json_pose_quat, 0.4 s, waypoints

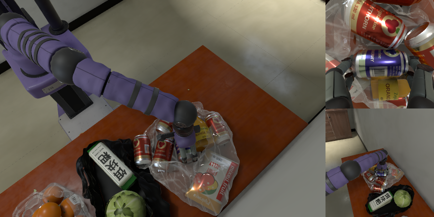R 691 226 787, 0 0 -100, -90 45 0, 108, tips 18 -63 147, 18 62 148, -18 62 147, -18 -62 147. Camera 921 27 1629, -42 25 -87, 64 76 -9
{"arm": {"position": [0.691, 0.226, 0.787], "rotation": [0.000, 0.526, -0.850, 0.000], "gripper": 0.108, "thumb": [0.018, -0.063, 0.147], "index": [0.018, 0.062, 0.148], "middle": [-0.018, 0.062, 0.147], "ring": [-0.018, -0.062, 0.147]}}

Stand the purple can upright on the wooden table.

{"arm": {"position": [0.678, 0.231, 0.841], "rotation": [0.000, 0.526, -0.851, 0.000], "gripper": 0.093, "thumb": [0.018, -0.025, 0.145], "index": [0.018, 0.006, 0.140], "middle": [-0.018, 0.006, 0.140], "ring": [-0.018, -0.006, 0.140]}}
